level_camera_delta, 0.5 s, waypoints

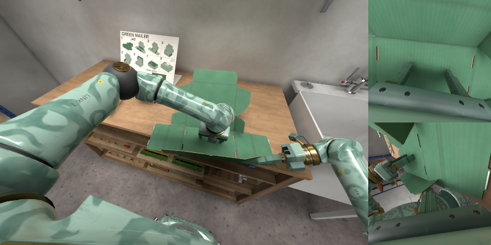R 294 452 191, -84 53 8, 53 85 -4, 0. L 122 479 307, 7 96 26, 96 0 -27, 80. Base. Head 17 50. Camera 1296, 0 76 64, 100 0 0

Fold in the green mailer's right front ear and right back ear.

R441486550 L500509499499501499500 B500500500
